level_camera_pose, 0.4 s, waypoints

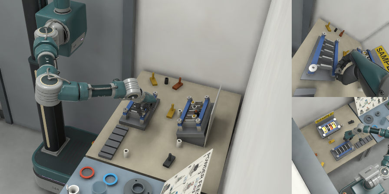R 43 1077 1239, 0 100 1, 65 -1 76, 15, tips 14 30 124, 23 59 125, 6 60 125, -10 43 56, -22 41 51. Base. Camera 1170, 3 63 78, 100 -5 0
R511769560500600501565499576015t500500500i500500500m500500500r500500500l500500500 B500500500

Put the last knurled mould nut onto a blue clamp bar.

R511772560498600500565501576000t501507499i499496499m500497499
